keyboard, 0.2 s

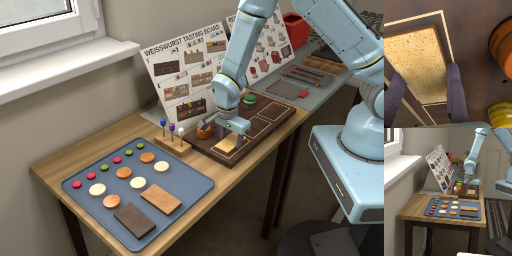R 105 610 817, 0 100 0, -75 0 66, 51. Camera 647, 0 57 82, 100 0 0

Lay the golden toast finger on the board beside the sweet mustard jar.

> z11
